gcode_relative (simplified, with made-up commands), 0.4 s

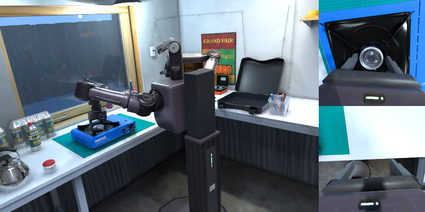R 430 -261 195, 19 3 -98, 15 -99 0, 110. L 544 284 83, 20 -2 -98, -11 -99 0, 84. Base. Camera -888 900 678, 74 -60 -31, -65 -76 -9

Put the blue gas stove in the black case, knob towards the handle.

T2 G91 G1 X0.1 Y0.7 Z0.0 A0.0 B0.0 C0.0 S44.0
